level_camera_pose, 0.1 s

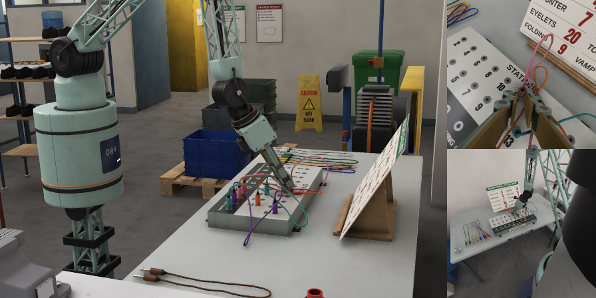R 174 550 1601, 48 86 13, 27 0 -96, 14. Base. Camera 633, -1 26 96, 100 4 0
R544638650548586513527500404014 B500500500

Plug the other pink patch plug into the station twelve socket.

R544637650549586514527500404024
